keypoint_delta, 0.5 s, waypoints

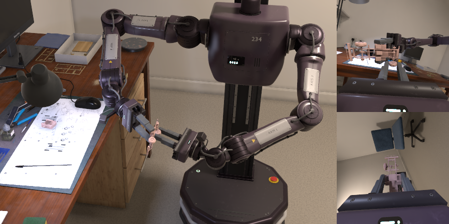R -66 916 1292, 65 29 -71, -11 95 28, 44. L -32 943 1327, -90 -22 38, 42 -20 88, 23. Camera 1064, 0 54 84, 100 0 0

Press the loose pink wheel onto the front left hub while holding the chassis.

R500500500498509502500491497 L497498501497501493504498508
